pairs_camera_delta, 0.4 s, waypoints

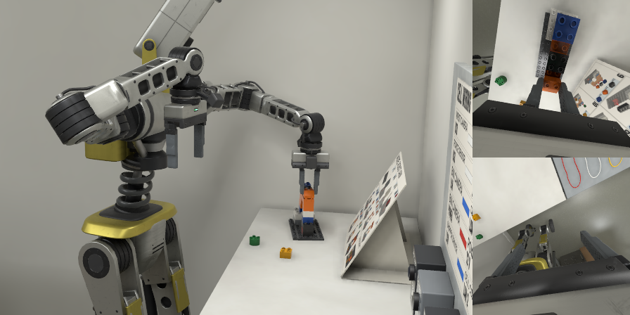R -110 -1 1492, -1 98 21, -41 19 -89, 110. L 224 100 2099, -2 98 22, 100 2 0, 31. Base. Camera 687, 1 -98 -21

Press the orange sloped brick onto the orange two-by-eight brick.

R: position x=+0 y=+0 z=+0 | L: position x=+0 y=+11 z=+3 rotation rx=+0.0 ry=+0.0 rz=-0.1 grip=-11 | base forward=+0 left=+0 turn_left=+0.0
